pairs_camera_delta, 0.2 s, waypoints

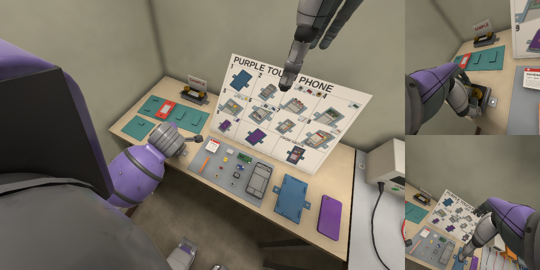R 134 -109 242, 0 56 83, 50 -72 48, 96, tips 15 -12 123, 21 106 124, 4 106 125, -13 107 122. L -102 33 640, 0 55 83, 29 80 -53, 20, tips 17 -22 106, 17 -72 108, 6 -43 74, -10 -41 66. Base. Head 30 56. Camera 599, 0 -56 -83

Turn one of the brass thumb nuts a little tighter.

R: position x=+0 y=+0 z=+0 | L: position x=+5 y=+8 z=+8 rotation rx=-0.3 ry=-3.3 rz=-4.7 grip=+1 thumb thumb_x=+1 thumb_y=+1 thumb_z=+0 index index_x=+0 index_y=+0 index_z=+0 middle middle_x=+0 middle_y=+0 middle_z=-1 ring ring_x=+0 ring_y=+0 ring_z=+0 | head pan=+0.0 tilt=-0.1
